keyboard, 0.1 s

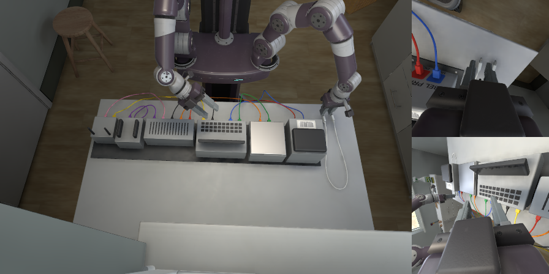R -3 933 526, 70 66 -26, -71 67 -20, 46. L 507 1087 605, -1 100 0, 99 1 12, 23. Base. Camera 1139, -2 91 41, 100 2 0

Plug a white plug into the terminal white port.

L> d1 f8
